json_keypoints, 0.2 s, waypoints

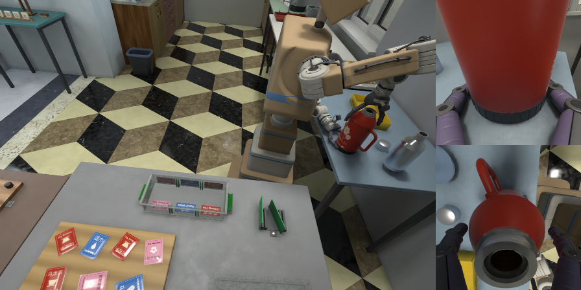R 340 -78 954, -1 0 -100, -100 -9 1, 124, tips 0 -71 146, 0 70 147. L 337 -72 791, 56 -80 -19, -82 -57 0, 99, tips 0 59 146, 0 -57 147. Base. Camera -145 -1025 1552, -14 69 -71, 97 25 6
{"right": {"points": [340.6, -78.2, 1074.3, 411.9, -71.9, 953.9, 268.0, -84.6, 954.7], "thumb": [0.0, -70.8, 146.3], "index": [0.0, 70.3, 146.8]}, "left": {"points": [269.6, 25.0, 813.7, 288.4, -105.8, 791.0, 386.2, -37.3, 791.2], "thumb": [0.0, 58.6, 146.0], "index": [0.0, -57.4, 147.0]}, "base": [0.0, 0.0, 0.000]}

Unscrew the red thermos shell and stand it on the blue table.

{"right": {"points": [340.9, -78.1, 1074.6, 394.7, -73.4, 954.3, 285.9, -82.8, 954.8], "thumb": [0.0, -58.8, 146.3], "index": [0.0, 56.3, 146.5]}, "left": {"points": [269.9, 25.4, 814.5, 294.7, -101.1, 791.5, 380.5, -41.0, 791.8], "thumb": [0.0, 17.4, 141.6], "index": [0.0, 3.7, 133.0]}, "base": [0.5, 0.1, 0.000]}
